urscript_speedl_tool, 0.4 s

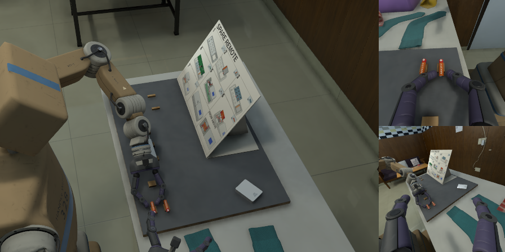R 28 945 557, 24 31 92, 93 21 -31, 126, tips 0 -74 146, 0 74 147. L -53 1177 785, 23 57 -79, -96 0 -28, 18, tips 0 17 146, 0 -17 147. Base. Camera 2006, 4 73 69, 100 -5 0

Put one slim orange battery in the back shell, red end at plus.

speedl(in_tool([0.000, 0.000, 0.000, 0.00, 0.00, 0.00]), a=5) # right
rq_move(0) # right
set_thumb([0.000, 0.000, 0.000]) # right
set_index([0.000, 0.000, 0.000]) # right
speedl(in_tool([-0.001, -0.001, 0.001, 0.00, 0.00, 0.00]), a=5) # left
rq_move(240) # left
set_thumb([0.000, -0.012, 0.000]) # left
set_index([0.000, 0.012, 0.001]) # left
set_base([0.000, 0.000, 0.000])
